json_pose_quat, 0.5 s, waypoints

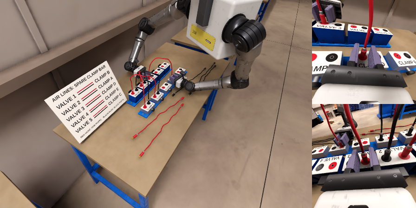R 292 -273 94, -50 86 -8, 86 51 0, 26. L 115 -210 65, 36 -93 -3, -93 -36 0, 26. Base. Camera 716 713 885, -31 -63 -71, -90 44 1
{"right": {"position": [0.292, -0.273, 0.094], "rotation": [0.587, -0.366, -0.639, -0.336], "gripper": 0.026}, "left": {"position": [0.115, -0.210, 0.065], "rotation": [0.393, 0.592, -0.407, 0.574], "gripper": 0.026}, "base": [0.000, 0.000, 0.000]}

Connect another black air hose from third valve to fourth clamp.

{"right": {"position": [0.291, -0.300, 0.108], "rotation": [0.553, -0.397, -0.636, -0.364]}, "left": {"position": [0.107, -0.190, 0.069], "rotation": [0.389, 0.573, -0.450, 0.565]}}
